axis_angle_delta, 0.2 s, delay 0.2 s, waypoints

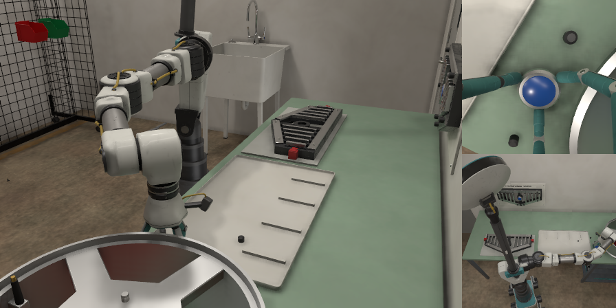R 145 -889 17, 0 0 -100, -23 -97 0, 53, tips 0 -33 199, 29 16 199, -29 17 199. Base. Camera 349 -1563 611, -10 91 -41, 99 11 0

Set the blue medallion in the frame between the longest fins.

position: -0.1 1.0 5.0; rotation: -0.22 0.77 -0.60 0.5; gripper: 3.8; thumb: 0.0 1.1 -0.2; index: -1.3 -0.7 -0.3; middle: 1.2 -0.7 -0.3
base: 0.0 0.0 0.0
